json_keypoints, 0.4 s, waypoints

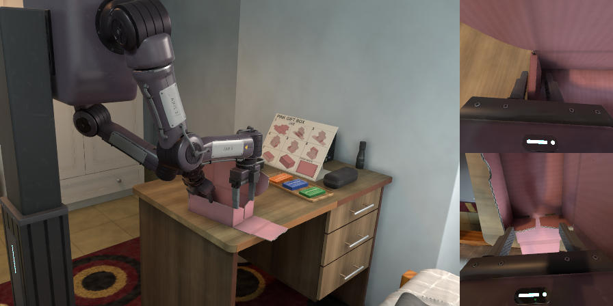R 491 -140 78, 1 0 -100, 98 18 1, 79. L 490 55 24, 58 25 -77, 17 -97 -19, 29. Base. Camera -387 -986 610, 66 69 -29, 73 -68 4
{"right": {"points": [490.3, -139.6, 198.4, 442.5, -148.7, 78.2, 539.5, -131.3, 78.7]}, "left": {"points": [420.6, 24.4, 117.2, 494.5, 31.0, 19.7, 486.2, 78.6, 29.1]}, "base": [0.0, 0.0, 0.000]}

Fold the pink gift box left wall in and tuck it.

{"right": {"points": [489.7, -145.6, 205.2, 440.4, -154.0, 85.4, 538.0, -137.4, 85.0]}, "left": {"points": [419.0, 23.6, 101.8, 495.4, 32.3, 6.5, 486.8, 79.7, 16.6]}}
